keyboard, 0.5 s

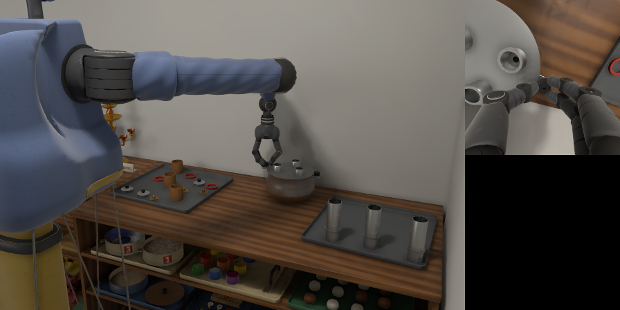R 151 685 1918, 0 100 1, -98 0 19, 14, tips 0 -19 176, 15 18 177, -15 17 178. Base. Camera 823, 0 32 95, 100 1 0

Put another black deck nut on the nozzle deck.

> a2 f1 s2 e52 x13
